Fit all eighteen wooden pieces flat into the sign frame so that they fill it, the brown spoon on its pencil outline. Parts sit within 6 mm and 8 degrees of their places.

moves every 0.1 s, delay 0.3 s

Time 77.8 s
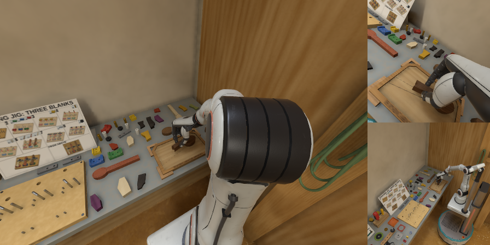C541 R494652381486598486432500573005t521547676i522584678m509564589r486561579l469559572e520533284

hold
R501499500
hold
R500500500
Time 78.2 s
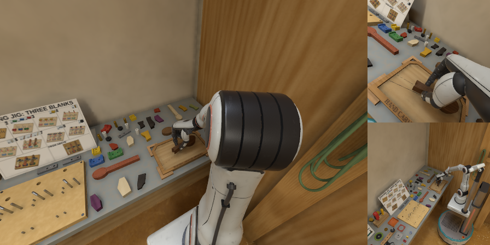C541 R493655381485598485432500573005t521547676i522584678m509564589r486561579l469559572e521534286

R500500501
hold
hold
R501500500
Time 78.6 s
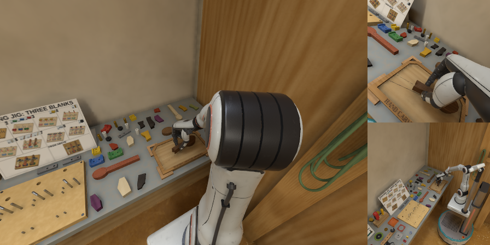C541 R494655381485598485432500573005t521547676i522584678m509564589r486561579l469559572e521534287

R503501501
R504501502
R503501502
R502501502501500500500
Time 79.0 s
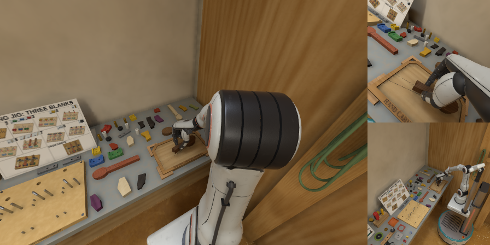C541 R494656382485598485432500573005t521547676i522584678m509564589r486561579l469559572e521534287

R501502501
R501503500
R501504499
R500505499t500508498i501492497
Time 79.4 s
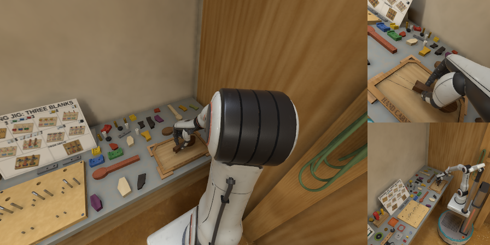C541 R495656383485598486432500573005t521547676i522584678m509564589r486561579l469559572e521534289

Rt500503499i500497499
Rt500499500i500501500
Ri500501500
Rt501498500i500502500
